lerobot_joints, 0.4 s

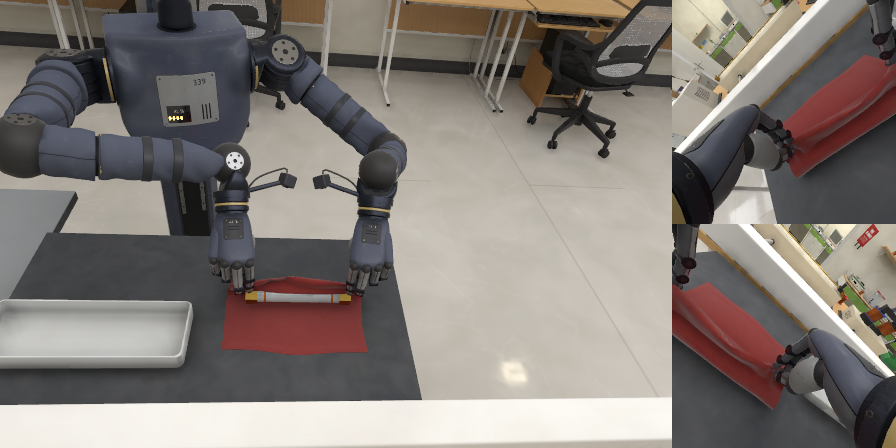R joints 98 13 -103 103 -125 88 -74, 544 8 61, 8 -2 -100, 97 -22 8, 0, tips 16 40 123, 24 51 126, 5 50 123, -10 43 56, -22 42 51. L joints 51 41 -37 99 55 -76 11, 613 203 62, 7 -4 -100, -89 45 -8, 0, tips 17 -39 123, 24 -52 126, 7 -49 125, -10 -43 56, -22 -42 51. Torso joints 616. Base. Camera 1142 -124 739, -68 35 -65, 38 92 9
{"right_j1.pos": 98.4, "right_j2.pos": 13.4, "right_j3.pos": -102.5, "right_j4.pos": 102.9, "right_j5.pos": -125.2, "right_j6.pos": 88.1, "right_j7.pos": -74.2, "right_grip.pos": 0, "right_thumb_x.pos": 16.1, "right_thumb_y.pos": 39.7, "right_thumb_z.pos": 123.4, "right_index_x.pos": 24.2, "right_index_y.pos": 51.1, "right_index_z.pos": 125.7, "right_middle_x.pos": 5.3, "right_middle_y.pos": 50.2, "right_middle_z.pos": 123.1, "right_ring_x.pos": -9.8, "right_ring_y.pos": 42.8, "right_ring_z.pos": 55.8, "right_little_x.pos": -22.1, "right_little_y.pos": 41.6, "right_little_z.pos": 50.8, "left_j1.pos": 50.9, "left_j2.pos": 40.6, "left_j3.pos": -36.7, "left_j4.pos": 99.4, "left_j5.pos": 54.7, "left_j6.pos": -75.7, "left_j7.pos": 10.6, "left_grip.pos": 0, "left_thumb_x.pos": 17.5, "left_thumb_y.pos": -39.4, "left_thumb_z.pos": 123.5, "left_index_x.pos": 24.5, "left_index_y.pos": -52.3, "left_index_z.pos": 125.6, "left_middle_x.pos": 6.8, "left_middle_y.pos": -48.9, "left_middle_z.pos": 124.7, "left_ring_x.pos": -10.3, "left_ring_y.pos": -42.9, "left_ring_z.pos": 55.8, "left_little_x.pos": -22.2, "left_little_y.pos": -42.0, "left_little_z.pos": 51.1, "t1.pos": 616.4, "forward.pos": 0.0, "left.pos": 0.0, "turn_left.pos": 0.0}

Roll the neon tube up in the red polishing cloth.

{"right_j1.pos": 96.7, "right_j2.pos": 14.7, "right_j3.pos": -104.1, "right_j4.pos": 96.4, "right_j5.pos": -127.3, "right_j6.pos": 82.4, "right_j7.pos": -79.0, "right_grip.pos": 0, "right_thumb_x.pos": 17.3, "right_thumb_y.pos": 54.1, "right_thumb_z.pos": 117.4, "right_index_x.pos": 21.0, "right_index_y.pos": 42.1, "right_index_z.pos": 122.0, "right_middle_x.pos": 5.2, "right_middle_y.pos": 46.2, "right_middle_z.pos": 121.1, "right_ring_x.pos": -9.9, "right_ring_y.pos": 43.0, "right_ring_z.pos": 55.7, "right_little_x.pos": -21.4, "right_little_y.pos": 41.2, "right_little_z.pos": 51.4, "left_j1.pos": 53.8, "left_j2.pos": 34.7, "left_j3.pos": -39.0, "left_j4.pos": 89.3, "left_j5.pos": 52.2, "left_j6.pos": -72.3, "left_j7.pos": 7.0, "left_grip.pos": 0, "left_thumb_x.pos": 17.3, "left_thumb_y.pos": -53.6, "left_thumb_z.pos": 118.2, "left_index_x.pos": 22.0, "left_index_y.pos": -43.9, "left_index_z.pos": 122.4, "left_middle_x.pos": 5.6, "left_middle_y.pos": -42.6, "left_middle_z.pos": 121.4, "left_ring_x.pos": -10.7, "left_ring_y.pos": -43.4, "left_ring_z.pos": 56.3, "left_little_x.pos": -21.7, "left_little_y.pos": -41.7, "left_little_z.pos": 52.1, "t1.pos": 616.4, "forward.pos": 0.2, "left.pos": 0.0, "turn_left.pos": 0.0}
